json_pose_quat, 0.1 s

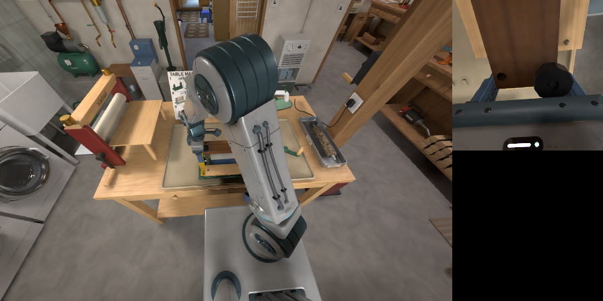R 421 235 149, 0 0 -100, -100 0 0, 80. Base. Camera -4 145 741, 59 -4 -81, -7 -100 0
{"arm": {"position": [0.421, 0.235, 0.149], "rotation": [0.002, -0.706, 0.708, -0.001], "gripper": 0.080}, "base": [0.000, 0.000, 0.000]}

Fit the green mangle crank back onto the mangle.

{"arm": {"position": [0.421, 0.235, 0.177], "rotation": [0.003, -0.706, 0.708, 0.000]}}
